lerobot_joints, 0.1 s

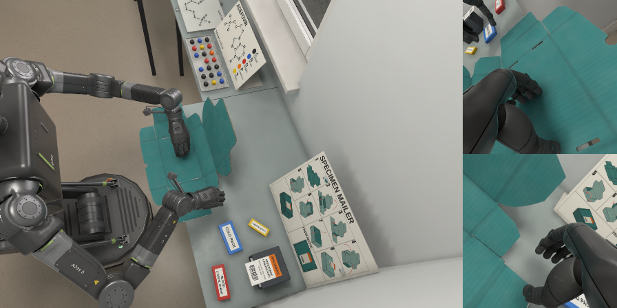R joints 44 48 -49 106 34 -64 41, 532 -226 73, 9 2 -100, 99 14 9, 50, tips 15 16 124, 21 80 126, 4 81 125, -12 80 122, -27 82 109. L joints 42 20 -40 83 69 -81 -54, 472 58 18, 0 0 -100, 0 100 0, 75, tips 15 -2 125, 21 -92 125, 4 -92 125, -13 -93 122, -27 -90 109. Torso joints 276. Base. Camera 410 -531 1200, 21 37 -90, 95 -30 10
{"right_j1.pos": 43.5, "right_j2.pos": 48.0, "right_j3.pos": -49.3, "right_j4.pos": 106.2, "right_j5.pos": 34.1, "right_j6.pos": -63.9, "right_j7.pos": 40.7, "right_grip.pos": 52, "right_thumb_x.pos": 15.4, "right_thumb_y.pos": 15.7, "right_thumb_z.pos": 124.5, "right_index_x.pos": 21.1, "right_index_y.pos": 80.1, "right_index_z.pos": 125.5, "right_middle_x.pos": 4.0, "right_middle_y.pos": 81.1, "right_middle_z.pos": 125.3, "right_ring_x.pos": -12.1, "right_ring_y.pos": 79.8, "right_ring_z.pos": 121.7, "right_little_x.pos": -27.0, "right_little_y.pos": 81.6, "right_little_z.pos": 109.5, "left_j1.pos": 42.3, "left_j2.pos": 20.5, "left_j3.pos": -40.4, "left_j4.pos": 83.2, "left_j5.pos": 69.2, "left_j6.pos": -80.5, "left_j7.pos": -53.8, "left_grip.pos": 78, "left_thumb_x.pos": 14.8, "left_thumb_y.pos": -1.9, "left_thumb_z.pos": 124.6, "left_index_x.pos": 21.0, "left_index_y.pos": -92.1, "left_index_z.pos": 125.5, "left_middle_x.pos": 4.2, "left_middle_y.pos": -92.1, "left_middle_z.pos": 125.1, "left_ring_x.pos": -12.5, "left_ring_y.pos": -92.7, "left_ring_z.pos": 121.8, "left_little_x.pos": -26.7, "left_little_y.pos": -90.0, "left_little_z.pos": 108.8, "t1.pos": 275.8, "forward.pos": 0.0, "left.pos": 0.0, "turn_left.pos": 0.0}

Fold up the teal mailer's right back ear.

{"right_j1.pos": 46.7, "right_j2.pos": 39.1, "right_j3.pos": -52.0, "right_j4.pos": 93.9, "right_j5.pos": 33.6, "right_j6.pos": -65.3, "right_j7.pos": 38.6, "right_grip.pos": 43, "right_thumb_x.pos": 15.4, "right_thumb_y.pos": 21.4, "right_thumb_z.pos": 123.9, "right_index_x.pos": 21.1, "right_index_y.pos": 75.5, "right_index_z.pos": 125.1, "right_middle_x.pos": 4.0, "right_middle_y.pos": 77.6, "right_middle_z.pos": 124.8, "right_ring_x.pos": -12.1, "right_ring_y.pos": 76.7, "right_ring_z.pos": 121.7, "right_little_x.pos": -27.1, "right_little_y.pos": 79.8, "right_little_z.pos": 109.4, "left_j1.pos": 41.6, "left_j2.pos": 20.2, "left_j3.pos": -40.8, "left_j4.pos": 81.9, "left_j5.pos": 68.8, "left_j6.pos": -79.3, "left_j7.pos": -55.4, "left_grip.pos": 79, "left_thumb_x.pos": 14.9, "left_thumb_y.pos": -1.8, "left_thumb_z.pos": 124.6, "left_index_x.pos": 21.0, "left_index_y.pos": -91.4, "left_index_z.pos": 125.4, "left_middle_x.pos": 4.2, "left_middle_y.pos": -92.3, "left_middle_z.pos": 125.2, "left_ring_x.pos": -12.5, "left_ring_y.pos": -92.9, "left_ring_z.pos": 121.7, "left_little_x.pos": -27.5, "left_little_y.pos": -93.9, "left_little_z.pos": 107.2, "t1.pos": 275.8, "forward.pos": 0.2, "left.pos": 0.0, "turn_left.pos": 0.0}
